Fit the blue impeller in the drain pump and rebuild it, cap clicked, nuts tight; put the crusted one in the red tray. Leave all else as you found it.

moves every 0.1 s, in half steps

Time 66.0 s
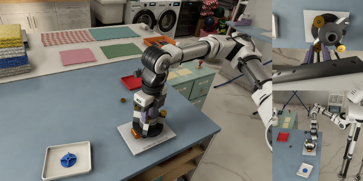C536 R516612361500600500563500578023e595558405

R501500498500378500500e493536506
R501500498500378500500
R501500498498378501500
R501500498498378501500
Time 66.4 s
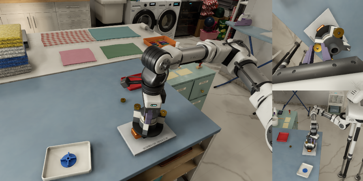C536 R516612361500600500483500599023e594565406

R501500498498378501500
R501500498498378501500e502498499
R501500498498378501500
R501500498500378500500
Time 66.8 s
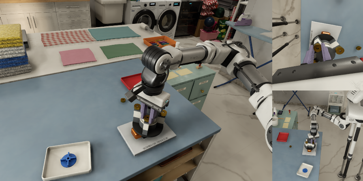C536 R516612361500600500415499553023e594566406

R501500498500378500500e502500501
R501500498498378501500e504488499
R501500498498378499500
R501500498499378498500
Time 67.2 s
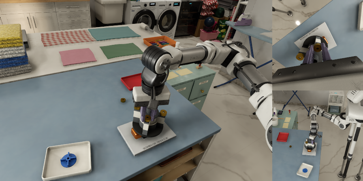C536 R516612361500600500404500472023e594566406

R501500498500378500500e500500500
R501500498498378501500e504490499
R501500498499378498500
R501500498500378500500e500500500
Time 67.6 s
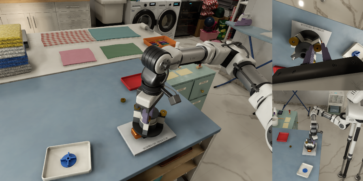C536 R516612361500600500458500409023e594567406

R501500498498378501500e502496499
R501500498499386498510
R501500498499426498500
R501500498498468501500
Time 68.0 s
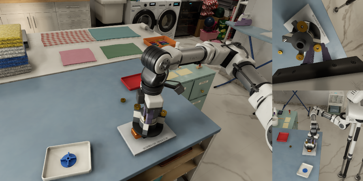C536 R516612361500600500520500402028e593567406

hold
R500500500500506500500
R500500500499546498500
R500500500499590498500
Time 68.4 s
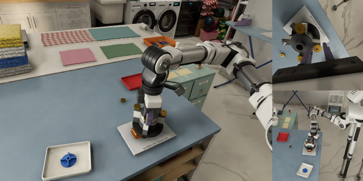C536 R516612360500600500501500400033e594567406

R501500502500616500500
R500500500502620499500
R500500500502620499500
R498500501500620500500
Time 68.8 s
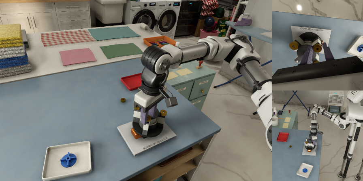C536 R516612360500600500426501433033e595560405

R501500502500620500500
R501500502500620500500
R500500500500620500500
R500500500500620500500
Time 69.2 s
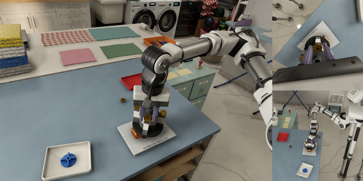C536 R516612361500600500401500511033e596554404

R500498500500620500500e506452486
R500498500500620500500e505462488
R500500500500620500500e501490496
R500500500500620500500e501496498
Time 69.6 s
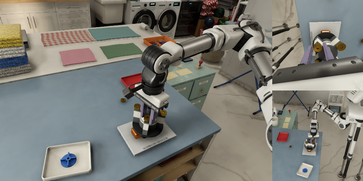C536 R516612360500600500442500582033e597547402

R500500500500620500500e498506501
R500500500502620499500e500498500
R499500498502620499500e501500502
R500500500500620500500e500500500
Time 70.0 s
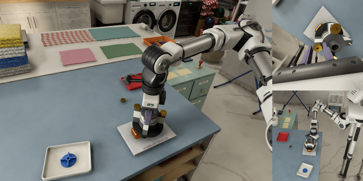C536 R516612360500600500523500597033e597547402

R500500500500620500500e499496498
R500500500500622500500e501506502
R500500500500622500500
R500500500500620500500e499508502
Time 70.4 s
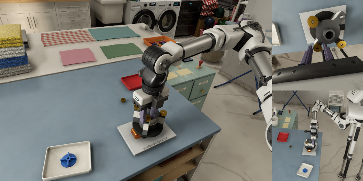C536 R516612361500600500588500547033e597547402

R500500500501620498500e496502501
R500500500499620498500e496506501
R500500500500620500500e500502500
R500500500500612500467
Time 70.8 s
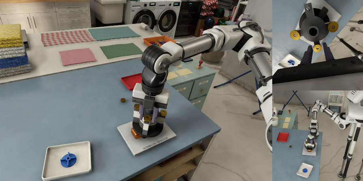C536 R516612360500600500594500466033e597548402

R500500500500572500500
R500500500500530500500
hold
hold
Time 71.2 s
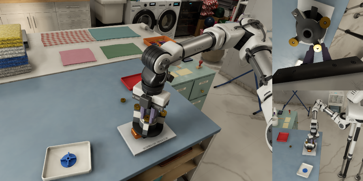C536 R516612360500600500584500446023e597545401

hold
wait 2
R502500499500452500500
R502500499500406500500e495538512
R502500499500380500500
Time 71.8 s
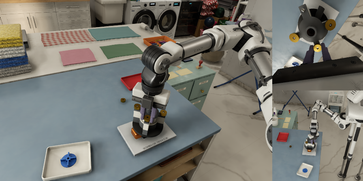C536 R516612360500600500596500473023e597549402

R502500499500378500500
R502500499500378500500
R502500499500380500500e494542510
R502500499500380500500
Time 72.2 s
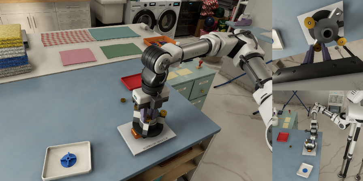C536 R516612361500600500584500554023e596556404

R502500499500378500500
R502500499500378500500
R502502499498378501500
R501502498498378501500e493538504
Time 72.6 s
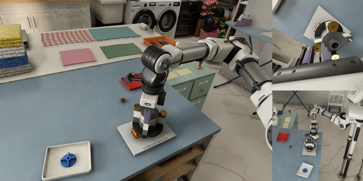C536 R516612361500600500515500599023e595563405

R501502498498380501500
R501500498498380501500e496518501
R501500498500378500500e502492499
R501502498498378501500
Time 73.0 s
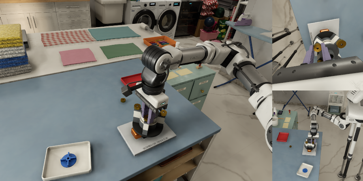C536 R516612361500600501436499577023e594566406

R501502498498378501500
R501502498498380501500e502498499
R501500498500380500500
R501502498500378500500
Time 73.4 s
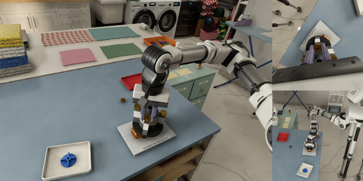C536 R516612361499600500400499503023e594566406

R501500498499378498500e496508501
R501500498499378498500e502484499
R501502498498380501500
R501502498500380500500
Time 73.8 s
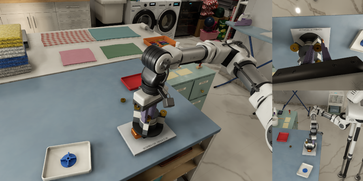C536 R516612361499600500432500427023e594566406

R501500498499380498500e498500501
R501500498499378498500e502486499
R501500498500386500510
R502502499499426498500
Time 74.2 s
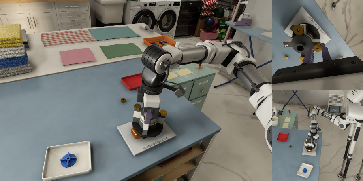C536 R516612361499600500508500400023e594567406

R502502499499470498500
hold
R499500498500508500500
R500500500500548500500
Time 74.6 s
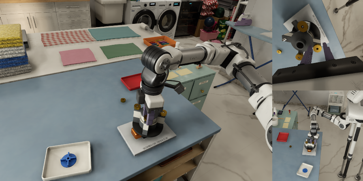C536 R516612361500600500521500402033e593567406

R500498500500594500500
R501498502500620500500
R500500500500624500500
R500500500500624500500
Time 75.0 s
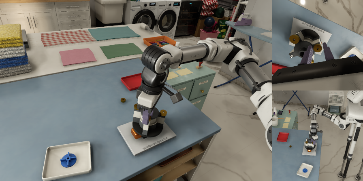C536 R516612361500600500448500414033e595562405

R500500500500624500500
R500500500500624500500
R500500500500624500500
R500500500500624500500
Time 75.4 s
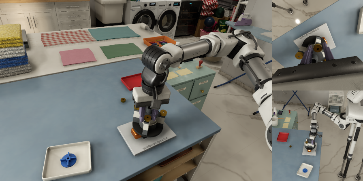C536 R516612360500600500403500474033e596555404

R500500500500624500500
R500498500500624500500
R500498500500624500500e502474491
R500500500500624500500e501488496
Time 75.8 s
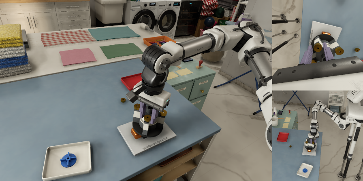C536 R516612360500600500425500566033e597547402

R500500500500624500500e499494498
R500500500500624500500e498502501
R500500500500624500500
R500500500500624500500e498506501
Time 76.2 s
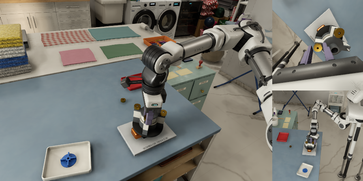C536 R516612360500600500502500600033e597546401

R501500502500616500467e500504500
R500500500500574500500
R500500500500530500500
hold
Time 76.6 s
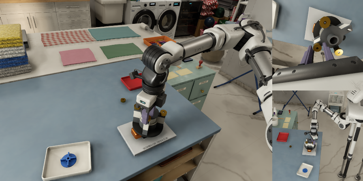C536 R516612360500600500554500584033e597546401

hold
hold
hold
hold
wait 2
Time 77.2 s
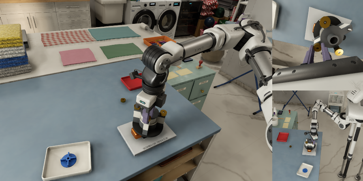C536 R516612360499600500554500584023e597546401

R500500500500458500500
R500500500500414500500
R500498500500392500500
R500498500500390500500
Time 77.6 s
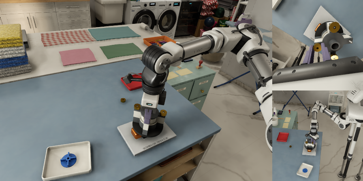C536 R516612361500600500510500600023e597551403

R500498500500390500500
R499498498500390500500
R499498498500390500500e492538508
R499496498500390500500
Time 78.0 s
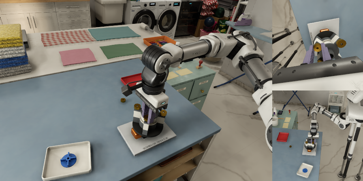C536 R516612361500600500437500578023e596558405

R499496498498390501500
R499496498498390501500
R501496498500388500500
R501496496498388501500
